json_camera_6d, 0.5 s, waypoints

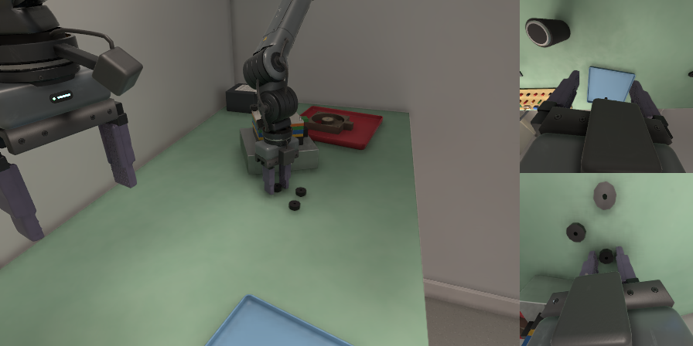R 42 30 823, 1 87 50, -82 30 -49, 36. L -182 24 337, 2 87 50, 53 -43 73, 94. Base. Camera 453, -2 -87 -50
{"right": {"position": [0.042, 0.030, 0.823], "rotation": [0.574, 0.400, -0.714, -0.819, 0.296, -0.492], "gripper": 0.036}, "left": {"position": [-0.182, 0.024, 0.337], "rotation": [-0.845, -0.252, 0.472, 0.535, -0.428, 0.729], "gripper": 0.094}, "base": [0.000, 0.000, 0.000]}

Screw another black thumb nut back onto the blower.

{"right": {"position": [0.042, 0.029, 0.822], "rotation": [0.574, 0.400, -0.714, -0.819, 0.295, -0.492], "gripper": 0.000}, "left": {"position": [-0.182, 0.024, 0.337], "rotation": [-0.845, -0.252, 0.472, 0.535, -0.428, 0.729], "gripper": 0.094}, "base": [0.000, 0.000, 0.000]}
